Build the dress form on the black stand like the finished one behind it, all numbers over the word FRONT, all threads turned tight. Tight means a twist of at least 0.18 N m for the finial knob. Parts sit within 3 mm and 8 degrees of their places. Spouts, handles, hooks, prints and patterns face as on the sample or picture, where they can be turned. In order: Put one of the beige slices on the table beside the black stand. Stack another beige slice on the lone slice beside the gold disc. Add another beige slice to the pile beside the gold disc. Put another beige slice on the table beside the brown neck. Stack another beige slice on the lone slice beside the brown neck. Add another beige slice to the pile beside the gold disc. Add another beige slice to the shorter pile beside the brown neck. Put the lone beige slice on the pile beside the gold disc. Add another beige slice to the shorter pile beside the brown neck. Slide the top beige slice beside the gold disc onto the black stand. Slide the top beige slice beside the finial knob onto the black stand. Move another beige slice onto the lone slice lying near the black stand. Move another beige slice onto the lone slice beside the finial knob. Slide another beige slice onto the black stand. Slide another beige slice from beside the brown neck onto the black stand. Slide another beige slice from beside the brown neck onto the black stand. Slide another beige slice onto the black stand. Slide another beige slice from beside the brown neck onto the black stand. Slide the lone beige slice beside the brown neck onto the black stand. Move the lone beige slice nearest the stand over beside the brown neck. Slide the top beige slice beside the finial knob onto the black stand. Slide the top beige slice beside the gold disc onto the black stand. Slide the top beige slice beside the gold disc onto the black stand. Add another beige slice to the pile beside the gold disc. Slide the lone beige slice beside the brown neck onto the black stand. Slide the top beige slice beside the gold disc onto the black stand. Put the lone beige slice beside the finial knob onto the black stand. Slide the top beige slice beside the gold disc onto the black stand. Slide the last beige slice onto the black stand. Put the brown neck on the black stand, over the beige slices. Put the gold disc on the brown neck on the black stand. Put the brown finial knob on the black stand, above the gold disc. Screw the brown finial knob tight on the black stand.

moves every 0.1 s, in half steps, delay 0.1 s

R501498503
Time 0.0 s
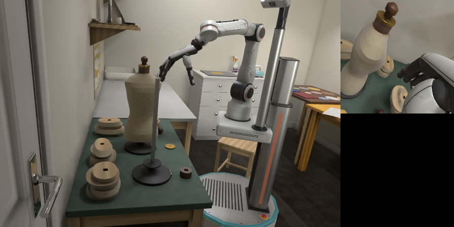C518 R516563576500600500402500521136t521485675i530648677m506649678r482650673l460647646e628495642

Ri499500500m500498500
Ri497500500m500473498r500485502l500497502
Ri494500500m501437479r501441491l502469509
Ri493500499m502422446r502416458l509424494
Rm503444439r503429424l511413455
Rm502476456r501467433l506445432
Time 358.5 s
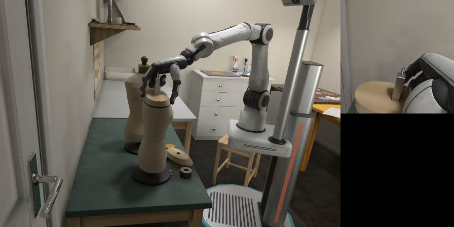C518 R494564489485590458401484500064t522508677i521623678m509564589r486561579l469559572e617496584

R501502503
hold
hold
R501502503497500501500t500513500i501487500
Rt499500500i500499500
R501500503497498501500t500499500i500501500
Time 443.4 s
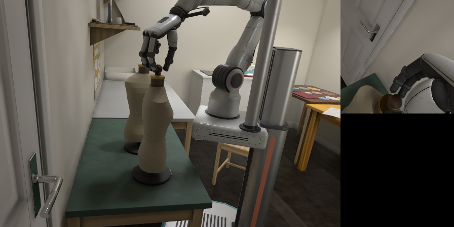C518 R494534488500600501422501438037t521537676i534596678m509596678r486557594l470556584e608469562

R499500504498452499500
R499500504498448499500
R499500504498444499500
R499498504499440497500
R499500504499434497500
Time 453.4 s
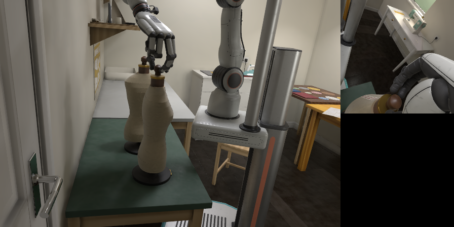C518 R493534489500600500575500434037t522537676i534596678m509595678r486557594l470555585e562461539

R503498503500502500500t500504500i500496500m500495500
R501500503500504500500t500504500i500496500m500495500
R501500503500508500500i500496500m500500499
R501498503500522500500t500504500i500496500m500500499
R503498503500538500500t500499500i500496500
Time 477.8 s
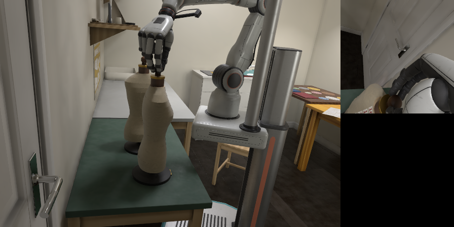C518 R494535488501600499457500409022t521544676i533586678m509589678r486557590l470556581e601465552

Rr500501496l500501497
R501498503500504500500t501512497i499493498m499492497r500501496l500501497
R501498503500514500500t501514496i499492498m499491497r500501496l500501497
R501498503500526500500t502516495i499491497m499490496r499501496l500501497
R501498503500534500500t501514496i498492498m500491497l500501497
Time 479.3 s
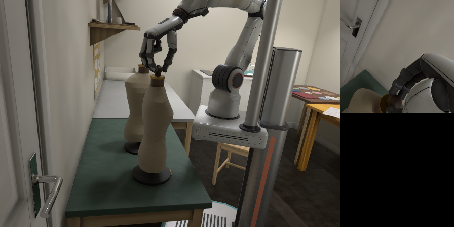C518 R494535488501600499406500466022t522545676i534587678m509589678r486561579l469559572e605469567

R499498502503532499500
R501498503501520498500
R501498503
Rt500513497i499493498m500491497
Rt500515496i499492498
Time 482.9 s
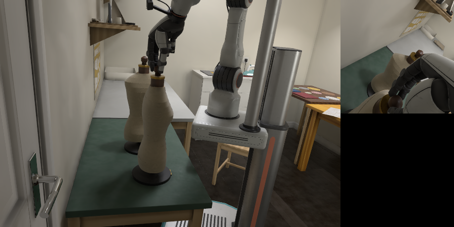C518 R492535488500600500454500589020t518545676i533584677m509589678r486561579l469560572e574460544

hold
Rt511535486i497484494
R503498503500508500500
R503498503500522500500
R503498503498534499500
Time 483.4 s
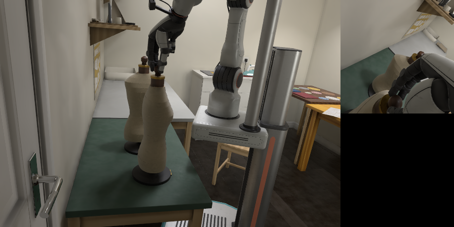C518 R492535488499600500455499589020t519545676i534584677m509589678r486561579l469560572e574460544

R501498503500492500500
hold
hold
hold
hold
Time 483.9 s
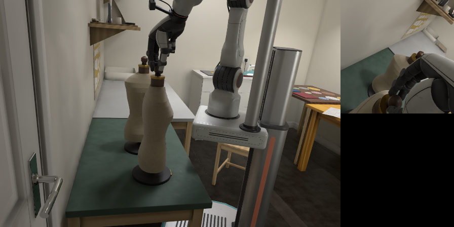C518 R493535488499600500454499589020t521545676i534585678m508589678r486561579l469560572e574460544

R501498503498496499500t506521493i498490496m500488495
R502498501499488497500t501504499i500498499m500498499
R502498501501466498500t500499500i500501500m500501500
R502498501500446500500t499499500i500501500m500502500
R503498503497444501500t499498500i499501500m500502500
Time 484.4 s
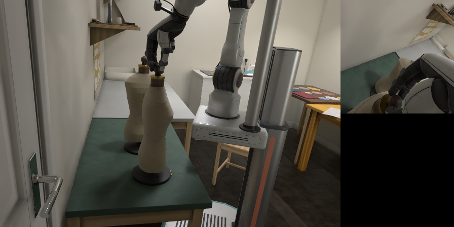C518 R493535488501600501438500579024t523544676i534587678m508591678r486561579l469560572e576460547

R503498503497450501500t499498500i500502500m500502500
R501498503499450502500t499493500i499508500m500506500r500498503l501498503
R501498503499452502500i500509500r500499505l500498504
R503498503497470501500t500496500i500507500m501503499r500497510l501497508
Ri500502500l500499505
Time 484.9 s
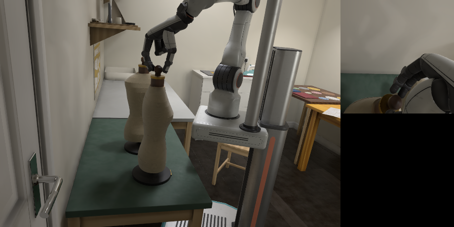C518 R493535488500600501410500543038t521537676i534596678m508597678r486560583l469558575e586462560

Rr500500505
Rr500500503l500500502
R499500502500500500500r500500503l501500502
Rr500499504l501500502
R501498504t500503500i500496500m500496500r500499503l501499504
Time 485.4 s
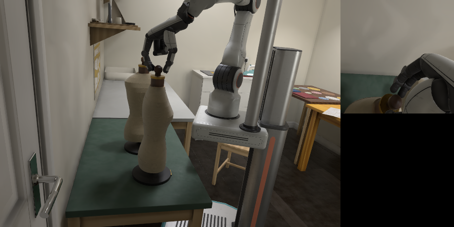C518 R493535488500600500409500541039t521537676i534596678m509596677r486558592l469556581e587463562

R501498504500504500500
Rt500503500i500496500m500496500
R499500502500504500500t500503500i500496500m500496500
R499498504500504500500i500496500m500496500
R501498503500504500500t500503500i500496500m500496500
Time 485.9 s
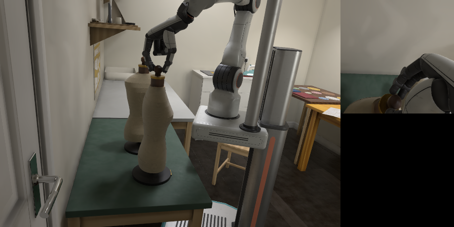C518 R493535488500600500410500544029t522541676i534591678m509591678r486557594l470555584e587463561

R501500503500512500500i500495500m500501500
R499500502500524500500t500503500i500495500
R500500500500530500500t500504499i499498499m500497499r500500499
R500500500500532500500t502519495i498492497m499489497r500500496l500501497
R501500503501534498500t504532489i497486495m499483494l501501496
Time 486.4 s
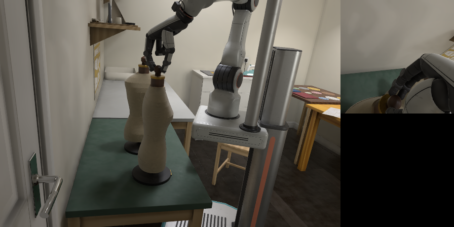C518 R493535488500600500418500557025t521542676i534587678m509591678r486557594l470555585e583462557

R501500504501534498500t504535487i497483494m499482492r500500496
R501500504501534498500t505531489m499482493r500500496l501501496
R501500504500534500500t507535487i497483494m499480492r500500496
R502500505501530498500t509535487r500500496l501501497
R504500506501520498500i497485494r500501496l500501497
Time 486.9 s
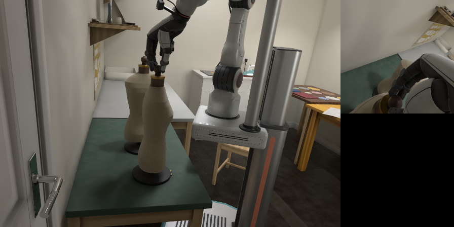C518 R492535488499600500442500581020t516545676i533584677m510590678r486557587l470557578e577460549

R503500503501514498500t513535487i497486495m498479491r500501496l500501497
R501498503500496500500
Rt514535487r499501497l500501497
R503498503
Rt514536486r499502498l500501498
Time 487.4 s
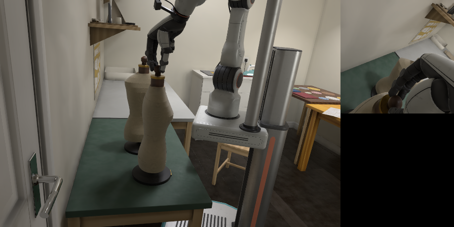C518 R492534488500600500444500583020t516545676i534584677m509589678r486558582l469559574e576460547

hold
Rt508520494i498492497m499488495r500501499
R501498503497502501500t500502500i500499500m500499500r500499501l500500501
Rt500499500i500501500m500501500
R503498503499500504500t500498500i500501500m500501500
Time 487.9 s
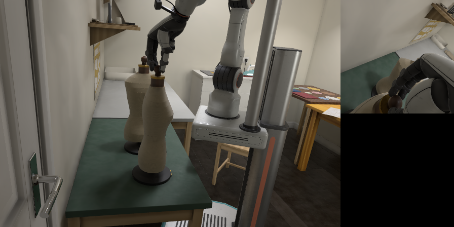C518 R492534488499600499444500583023t516544676i534585678m509591679r486559581l469559573e576460547

R503500503499500504500t500498500i500502500m500502500
R501498503t500498500i500502500m500502500
R502486505497502501500t502493500i500510500m500507499r500499503l500499502
R505464510t504488500i499517499m500512499l501497506
R512448526t504484500i500519500m500515499r500499508l501498505
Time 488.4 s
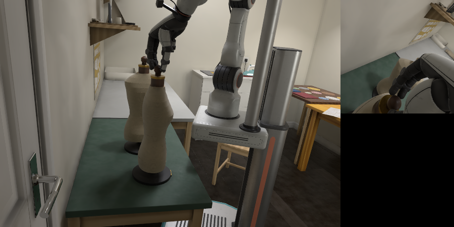C518 R493532488497600498444500583035t517538676i534592678m509596678r486558583l468559575e577460549

R523448549t503485500i500516500m500514500
R534456565t502490501i500509501r500499505l501498504
R537462573r500500503l501498504
R539466574r500500503
R539468574l501500502
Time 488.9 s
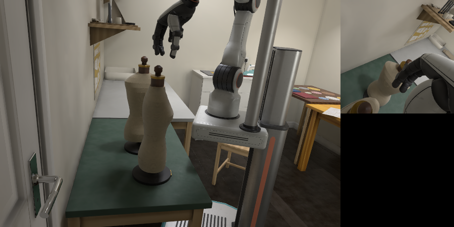C518 R499521501496600497444501583070t521521677i534612678m509612678r486556591l470555582e586462560

R535472568r500500502l500500502
R528476557
R520486539
R508494518503500499500
hold
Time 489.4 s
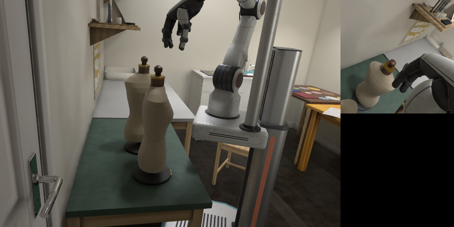C518 R508514517496600497444501583070t521521677i534612678m509612678r486557594l469555585e597468572

hold
R499500502
hold
hold
hold
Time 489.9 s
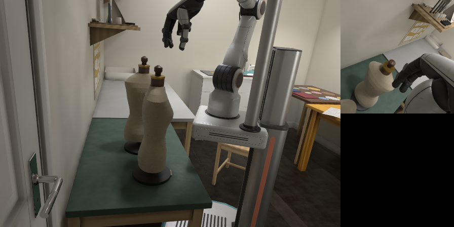C518 R508514517497600498444500583070t521521677i534612678m509612678r486557594l469555585e597468572

hold
hold
hold
hold
hold
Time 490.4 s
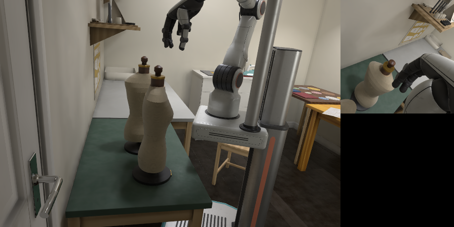C518 R508514517497600498444500583070t521521677i534612678m509612678r486557594l469555585e597468572

done
